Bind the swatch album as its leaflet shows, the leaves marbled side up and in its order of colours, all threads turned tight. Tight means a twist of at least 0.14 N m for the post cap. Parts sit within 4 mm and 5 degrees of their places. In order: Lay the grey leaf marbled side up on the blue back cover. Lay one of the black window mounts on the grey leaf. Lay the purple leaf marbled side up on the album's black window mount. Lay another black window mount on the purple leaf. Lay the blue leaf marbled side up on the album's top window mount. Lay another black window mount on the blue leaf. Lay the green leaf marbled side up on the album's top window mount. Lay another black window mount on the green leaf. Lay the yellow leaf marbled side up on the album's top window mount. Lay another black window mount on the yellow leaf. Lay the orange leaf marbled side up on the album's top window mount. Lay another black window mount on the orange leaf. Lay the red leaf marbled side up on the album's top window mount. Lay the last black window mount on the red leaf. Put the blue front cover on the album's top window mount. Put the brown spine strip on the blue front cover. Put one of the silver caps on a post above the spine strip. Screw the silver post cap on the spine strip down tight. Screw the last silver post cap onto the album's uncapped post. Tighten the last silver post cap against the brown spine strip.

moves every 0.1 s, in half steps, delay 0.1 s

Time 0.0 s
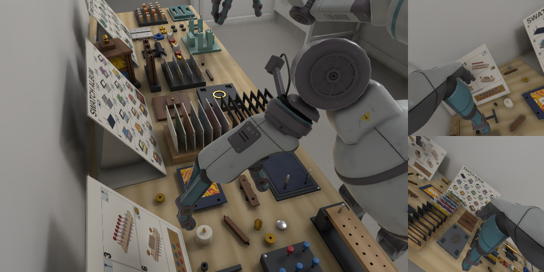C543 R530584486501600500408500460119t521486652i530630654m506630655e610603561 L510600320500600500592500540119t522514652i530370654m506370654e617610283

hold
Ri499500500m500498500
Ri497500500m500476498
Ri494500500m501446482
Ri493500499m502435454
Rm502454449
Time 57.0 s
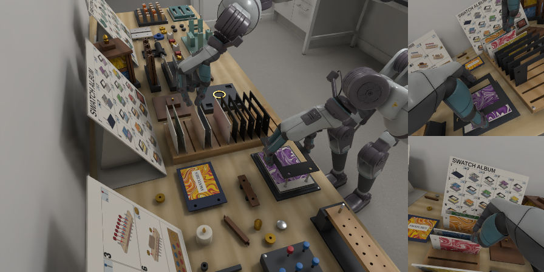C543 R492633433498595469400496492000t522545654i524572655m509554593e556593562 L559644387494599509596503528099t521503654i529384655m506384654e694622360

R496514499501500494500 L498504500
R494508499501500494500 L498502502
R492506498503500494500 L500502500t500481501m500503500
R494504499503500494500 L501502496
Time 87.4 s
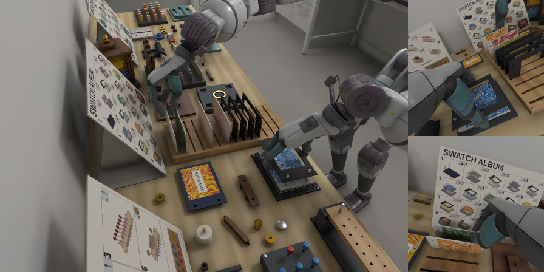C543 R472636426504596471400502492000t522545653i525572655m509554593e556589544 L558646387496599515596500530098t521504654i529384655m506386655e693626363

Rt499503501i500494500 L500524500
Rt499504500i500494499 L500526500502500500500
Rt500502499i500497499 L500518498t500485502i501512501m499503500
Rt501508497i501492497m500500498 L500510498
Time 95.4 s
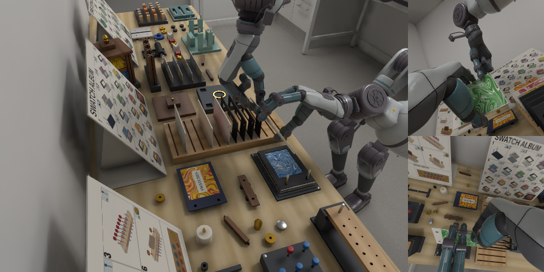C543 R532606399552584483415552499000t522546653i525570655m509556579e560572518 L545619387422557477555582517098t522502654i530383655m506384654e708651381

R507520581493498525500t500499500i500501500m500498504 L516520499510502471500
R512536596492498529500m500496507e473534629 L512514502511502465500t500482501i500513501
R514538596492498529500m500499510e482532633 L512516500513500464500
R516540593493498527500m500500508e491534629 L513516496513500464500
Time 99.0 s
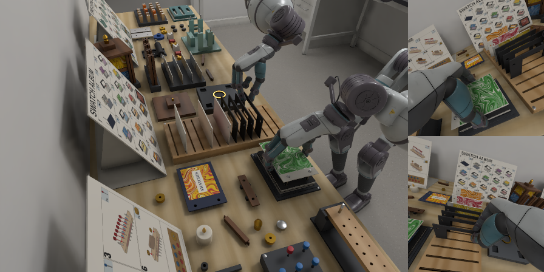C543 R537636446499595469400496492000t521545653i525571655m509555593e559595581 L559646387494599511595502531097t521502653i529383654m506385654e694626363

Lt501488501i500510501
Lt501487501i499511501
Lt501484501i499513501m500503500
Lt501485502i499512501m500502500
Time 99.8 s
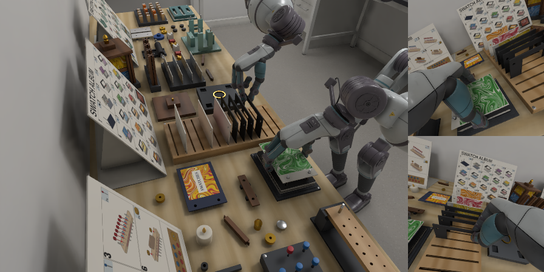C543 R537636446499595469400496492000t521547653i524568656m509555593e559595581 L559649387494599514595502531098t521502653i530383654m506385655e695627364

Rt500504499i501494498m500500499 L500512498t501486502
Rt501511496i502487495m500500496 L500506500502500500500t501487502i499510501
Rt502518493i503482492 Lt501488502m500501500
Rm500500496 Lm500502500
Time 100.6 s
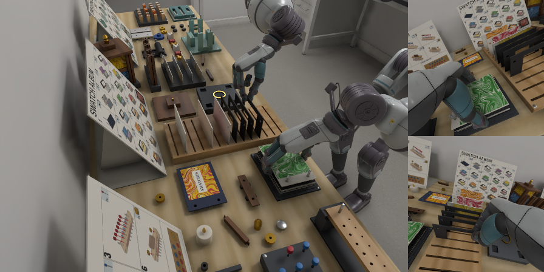C543 R537636446499595469400496492000t521549653i525566655m509555584e559595581 L559650387493599516595502530099t521503653i530383654m506385654e696628364

Rm500500496 Lt500501500i500499500
Lm500498500
Rm500500497 Lt500501501i500499500m500498500
Rm500501498 Lt500503500i500496500m500496500
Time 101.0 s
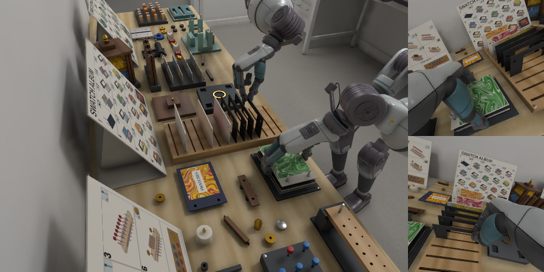C543 R537636446499595469400496492000t521549653i525566655m509555580e559595581 L559651387493599516595502530103t521505653i529381654m506383654e696628364

Lt500507499i500492500m500490500
Lt500510497i500490499m500488500
Lt500512495i500490497m500488498
Lt501511494i500491496m500489496
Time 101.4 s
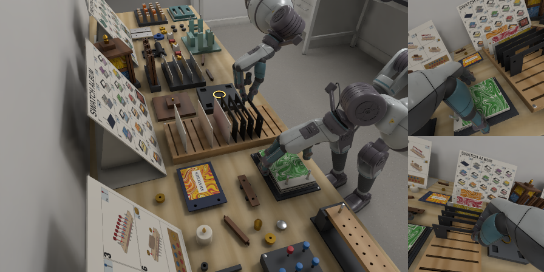C543 R537636446499595469400496492000t521549653i525566655m509556579e559595581 L559650387493599516595502530119t521518650i529368652m506368653e696628364

Lt500510494i500492495m500491495
Lt500505498
Lt500501499
Lt500499501
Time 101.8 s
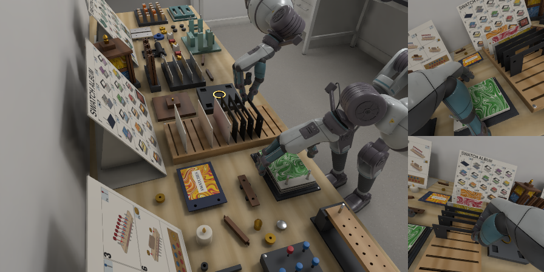C543 R537636446499595469400496492000t521549653i525566655m509556579e559595581 L559650387493599516595502530119t521523647i530362648m506361649e696628364

Lt500499500
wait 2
R500492500
R498470500500500498500e494482499
R496446497501500496500e491468496 L500492500
R496422497e489460494 L500466500500500502500
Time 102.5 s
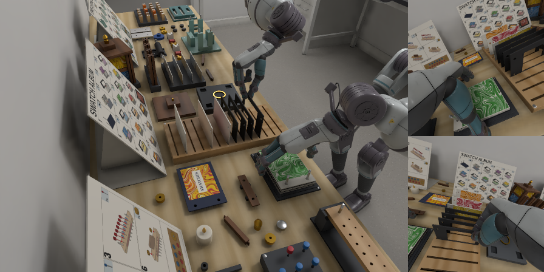C543 R536630445500595469400498492000t521549653i525566655m509556579e558591580 L559650387494599516595501530119t522523647i530362648m506361649e696628364

R498406500500500498500e489454492 L502440500496500507500
R500398500e489452492 L506432503490498518500
R497398493501500496500e488448477 L507434504486498528500
R485422475505500487500 L507444504484498531500
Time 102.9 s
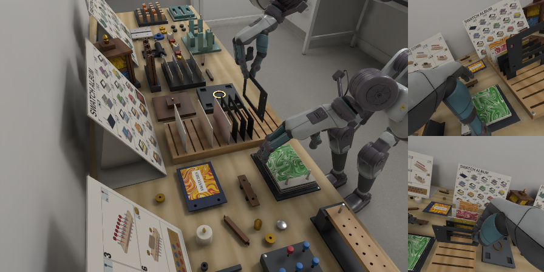C543 R536609445502595470400500493000t521549653i525566655m509556579e556581577 L559636387481598509594515530119t521523646i530362648m506361649e699626362

R468450453507500475500 L506450501484496531500
R457484441510500467500 L504456501483496533500
R452506434511502465500 L504456501483498533500
R452512432509502465500 L506454503483498533500e536514505
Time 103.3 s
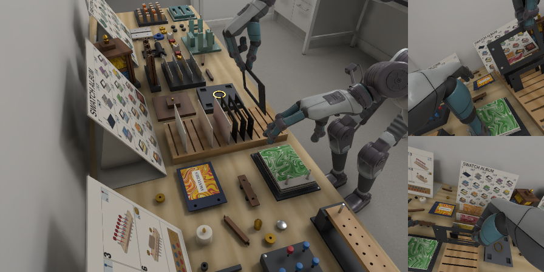C543 R529603433524594476403523494000t521549653i525566655m509556579e554577560 L559625387458591496586541529119t521523646i530362648m506361649e707629362

R454510432509502465500t503517494 L506454503483498533500
R455512430509502467500 L506454503483498533500
R468514424508502469500e514480385 L506456503483496533500
R502514415504502478500e518484396 L500460502483496535500
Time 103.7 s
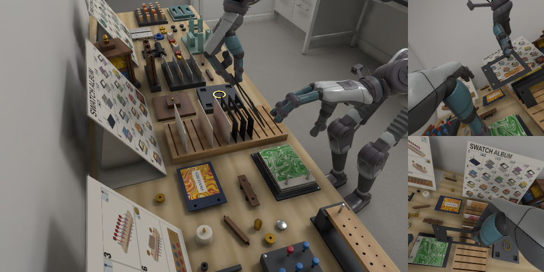C543 R521606418549586482413549497000t521549653i525566655m509556579e556574535 L560614387437576484573564524119t521523646i530362648m506361649e713634365

R534510411502502490500e520492406 L491470504483498533500
R553510419e519500424 L469492510486498530500
R554504433e516502448 L455510514489498524500
R537506456e510500467 L457518512493498515500
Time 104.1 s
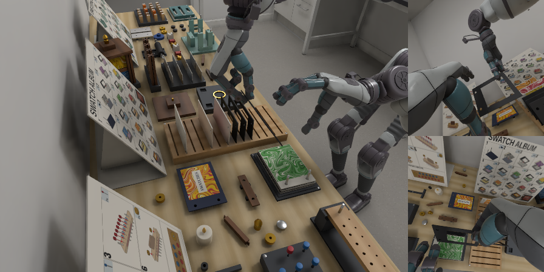C543 R531607400553583483415553498000t521549653i525566655m509556579e560573518 L554610388423559476557580517119t521523646i530362648m506361649e711646375

R519504475 L470516508496498507500
R508500489 L485508505
R505500497 L496504501
hold
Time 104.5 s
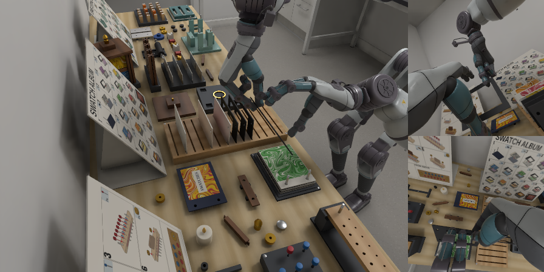C543 R534608397552584483415552498000t521549653i525566655m509556579e561573516 L549612389421557475554582516119t521523646i530362648m506361649e708650379

R500500500500500498500
hold
hold
L483512495498500502500t500498501i500501501m500502501
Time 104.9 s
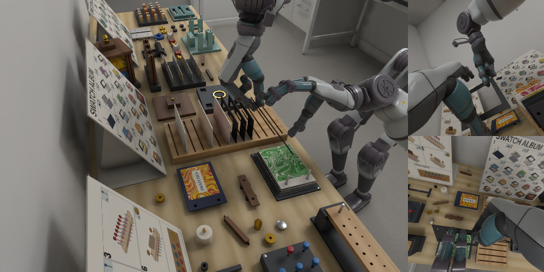C543 R534608397553583483415553498000t521549653i525566655m509556579e561573516 L549612389421557475554583517119t521523646i530362648m506361649e708650379

L468524488t500495503i500504503m500506503
L472522488498502502500t500491505i500508505m500509505
L483512495t500490505i500510505m500510504
Lt500490504i500511504m500511502
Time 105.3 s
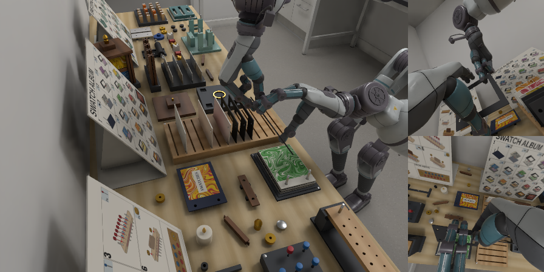C543 R533608397553583483415553498000t521549653i525566655m509556579e561573516 L544616387421555475553583514119t521515651i529369653m506370654e705651381

L500500500t500491502i500511502m500510501
Lt500492501i500509500m500510500
Li500504500m500505500
Lt500501500i501504500m500504500
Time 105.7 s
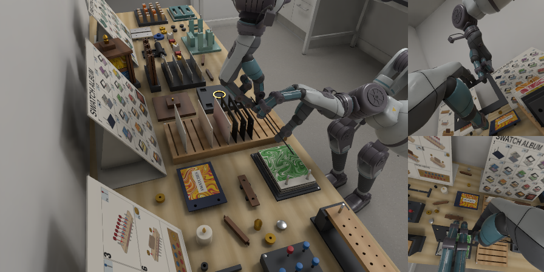C543 R534608397553583483415553498000t521549653i525566655m509556579e561573516 L544616387421555475553583515104t521506653i530382655m506382654e705651382

Lt500496501i500502501m500501500
Lt500488502i500507501m500503500
Lt500480502i500511501m500505500
Lt501481502i500512501m500506500
Rt504517493 Lt501481502i500512501m500507500
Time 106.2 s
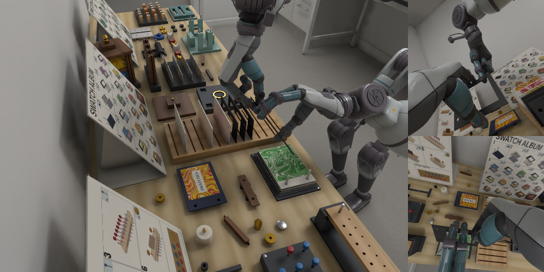C543 R534608397553583483415553498000t521549653i525566655m509556579e561573516 L544616387421555475553583515099t521503654i530383655m506383654e705651382

Rt503513495i502486495
Rt501504499i501495499
Rt500500501i500501500 L500500500
Rt500499500
Ri500501499
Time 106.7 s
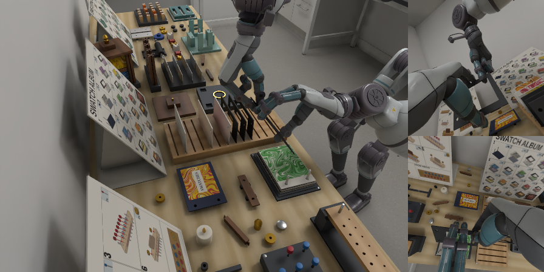C543 R534608397553583483415553498000t521547653i525568655m509556579e561573516 L544616387420555475553583514098t521503654i530384655m506384654e705651382

Rt500499499
Rt500498500i499502500
Rt500498500
Ri499502500
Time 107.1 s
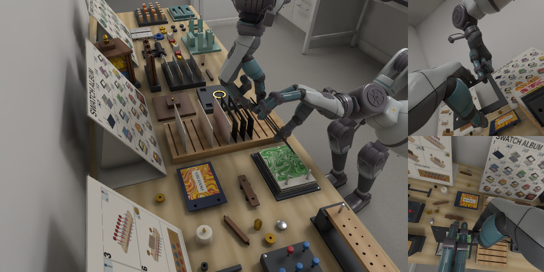C543 R534608397553583483415553498000t521546653i524570655m509556579e561573516 L544616387420555475553583515098t521503654i530384655m506385654e705651382

Rt501500500i500501500 Lt502482502i499512501
R498498502t500501500 L502504498
R486482509500500502500t500501500 L513516496503500496500
R473472521499500506500 L524528494504500491500
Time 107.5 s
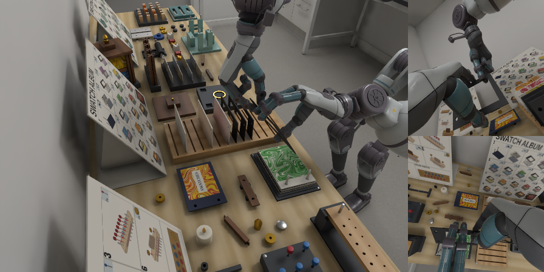C543 R531605398552584483415552498000t521546653i524571655m509556579e561572516 L546619386422557475555582516098t522502654i530383655m506385654e707652381

R466490546495500517500 L521526496508500479500
R468520569492498529500i500501500m500498504 L515520499512502470500e500440439
R465536583491498533500t500499500m500497506e473528617 L512514502513502466500e490430437
R467540583492500531500m500499509e479528616 L512516500513502466500e486436448
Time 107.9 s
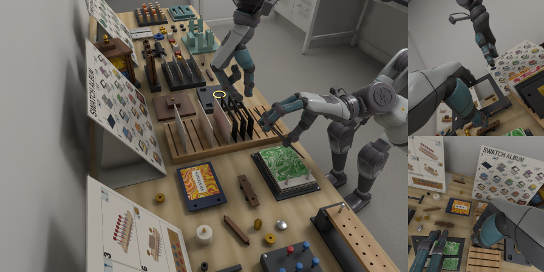C543 R524609411536591479407536495000t521546653i524571655m509554583e556575534 L549624386433572480569570521097t522502654i529383655m506386655e708641371

R470536580492498531500m500500507e488528614 L513514498513502466500e482442458
R472540578491498533500m500501505e495532611 L513516496513502466500e478448465
R470538580490498533500m500501504e501530610 L513516496515502466500
R469540577490498531500e506530605 L511518498515502464500
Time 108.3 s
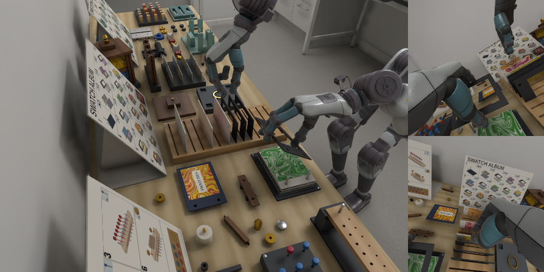C543 R516617428512595473401511493000t521545653i524572655m509554591e554581559 L553628386453588489584548526097t522502654i529383655m506386655e704631364

R473548564493500525500e510532585 L510516500513502464500
R483554546495500517500e511532559 L510518500513502466500
R491544523498500510500e508522532 L511518496513500466500
R497530506 L511518496513500466500
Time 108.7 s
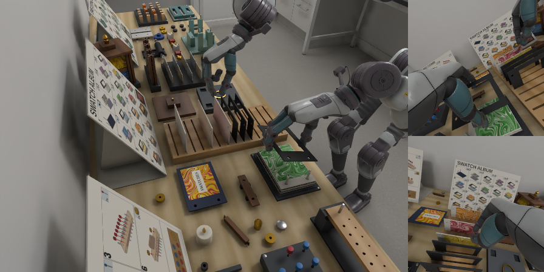C543 R512627438499595469400496492000t521545653i524572655m509554592e556587572 L556633387477597499593522529097t522502654i529383655m506386655e697624361

R498514498 L509522498512502470500
L506528499511502476500
R500502500 L504528499507500485500
L502524498t500482501i500513501m500503500
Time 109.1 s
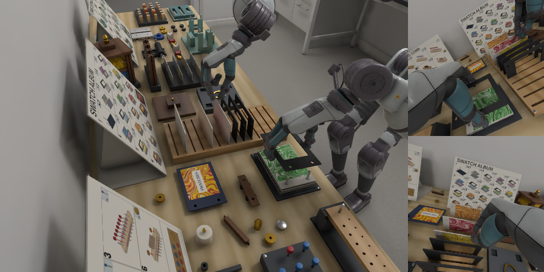C543 R511629438498595469400496492000t521545653i524572655m509554592e556588572 L559639387495600507596503529097t522502654i529383655m506386655e692622361

L500516500
L500506500
hold
hold
hold
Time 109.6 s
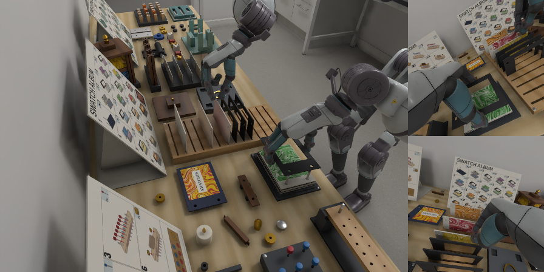C543 R511629438498595469400496492000t521545653i524572655m509554592e556588572 L559641387495600507596503529097t521502654i530383655m506385655e692623362

R500514500 L500510500508500502500
R500526500 L500522498516500503500
R498528500500500498500 L500522498
R496518499 L500512498504500501500
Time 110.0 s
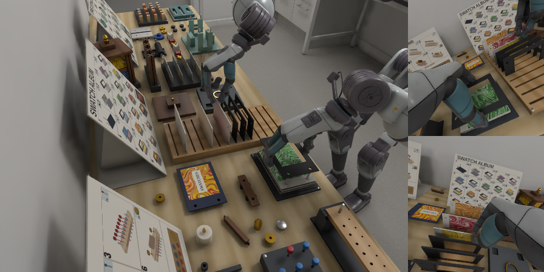C543 R511633438499595469400496492000t521545653i524572655m509554592e557591572 L559644387494599514596502529097t521502654i530383655m506385655e695625362

R496512499501500496500 L500504502
R494510499501500494500 L498502502
R494506499501500494500 L498502500
R496506499501500494500 L501502496
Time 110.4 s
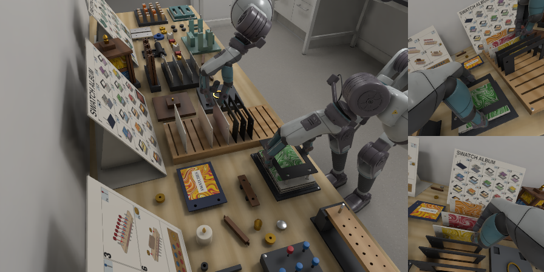C543 R510636438503595470400500492000t521545653i524572655m509554592e557591571 L558645387494599514596502529097t521502654i530383655m506386655e694625362

L503502496
L504502501
R500500498
L501502504
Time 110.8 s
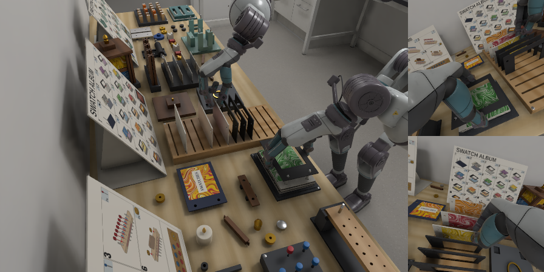C543 R510636438504595470400502492000t521545653i524572655m509554592e557591571 L559645387494599514596502529097t521502654i530383655m506386655e695625362

L498506502
L498510500
L498508498t501484502
hold
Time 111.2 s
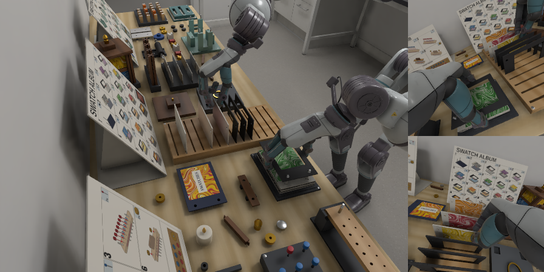C543 R510636438504595470400502492000t521545653i524572655m509554592e557591571 L559647387494599514596502529097t521502654i530383655m506386655e695626363

L500500500
hold
Rt500501500i500498500 L500502500
Rt500504500i500495500 L500510500502500500500
Ri500494500 L500516500
